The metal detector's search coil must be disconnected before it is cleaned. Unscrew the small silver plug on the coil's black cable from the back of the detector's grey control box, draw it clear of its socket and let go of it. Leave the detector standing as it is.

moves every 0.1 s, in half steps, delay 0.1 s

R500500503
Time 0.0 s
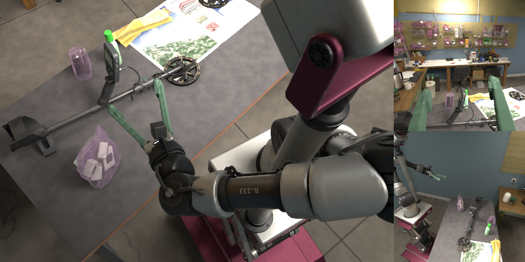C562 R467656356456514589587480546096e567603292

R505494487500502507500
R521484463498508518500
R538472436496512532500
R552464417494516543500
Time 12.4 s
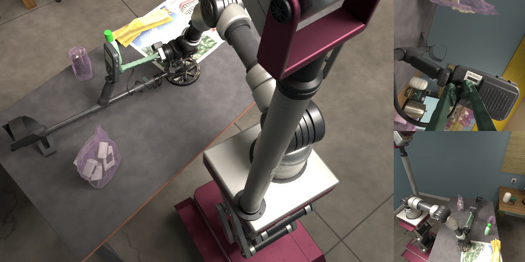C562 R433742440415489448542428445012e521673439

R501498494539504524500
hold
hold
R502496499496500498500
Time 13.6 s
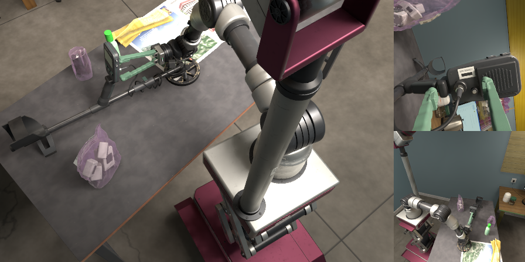C562 R433742440415490448498403523085e520673438

R500500497411488443500
R500500497411488443500
R502498496411488443500
R502498496411488443500e487534499
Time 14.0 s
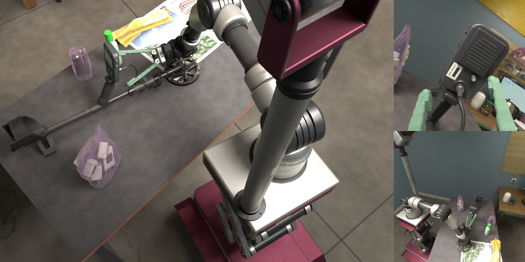C562 R433742440415490448460448575096e519673438

R502498496411488443500
R502498496409488444500
R502498496409488444500
R503498498411488443500e493532500
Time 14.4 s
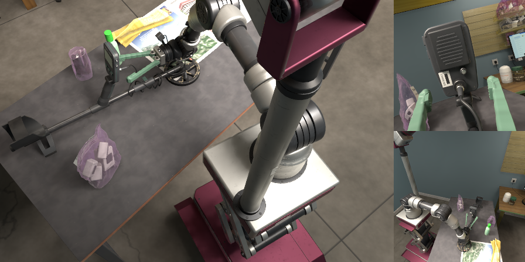C562 R433742440416489448447525581096e518673437

R500498497412488442500
R499498496411488443500
R502496496412490445500e487532499
R503498498413490446500
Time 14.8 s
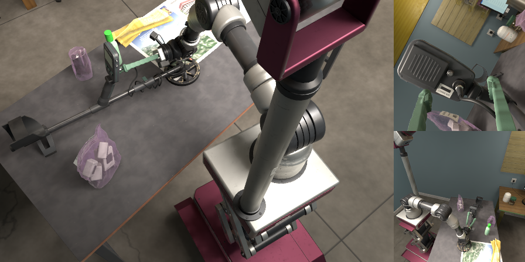C562 R433742440415490448466586538096e517673437

R500498497421490451500
R502498496437490459500
R503498498464494477500
R502498496487498492500
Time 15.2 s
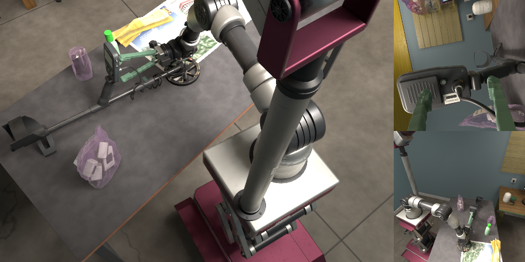C562 R433742440416490447492599492096e517673437

R502498496
hold
R502498496500502500460
R502496496500502500460
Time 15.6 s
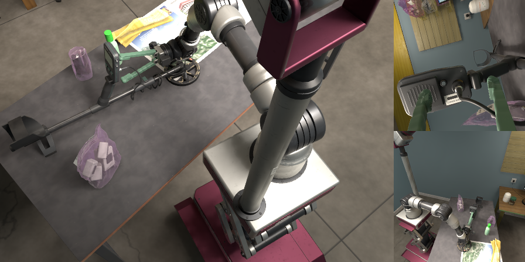C562 R433742440415489448493599491094e517673437

R502494496500500500460
R502494496501500502475
hold
hold
